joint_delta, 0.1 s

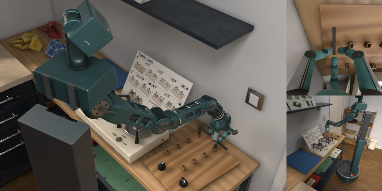R joints 31 44 49 -19 -57 -150, 571 -326 94, 0 0 -100, -57 82 0, 22, tips 0 -18 153, 17 10 153, -18 10 153. Torso joints 793. Base. Camera -655 -604 1343, 68 38 -63, 49 -87 0

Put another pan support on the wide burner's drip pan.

R500500489497512505490t500506500i494497500m505497500 B500500500
